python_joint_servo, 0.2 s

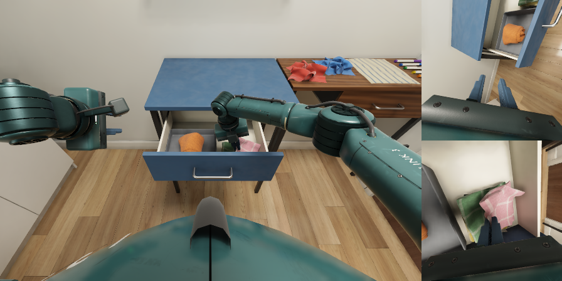R joints 74 8 -96 57 71 -88 -127, 543 -102 74, -1 -30 -96, 0 -96 30, 3. L joints 86 71 -82 144 49 -79 -15, 426 232 307, 71 -2 -70, -70 0 -71, 30. Torso joints 293. Base. Head 0 48. Camera 108 0 594, 67 0 -74, 0 -100 0
right.servo_j([1.293, 0.136, -1.679, 0.988, 1.232, -1.541, -2.221])
right.gripper.move(0.003)
left.servo_j([1.495, 1.236, -1.438, 2.509, 0.848, -1.386, -0.255])
left.gripper.move(0.030)
torso.move(0.293)
base.move(0.000, 0.000, 0.000)
head.move(-0.002, 0.838)

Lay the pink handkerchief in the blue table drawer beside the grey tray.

right.servo_j([1.272, 0.158, -1.652, 1.008, 1.239, -1.485, -2.223])
right.gripper.move(0.004)
head.move(-0.002, 0.837)
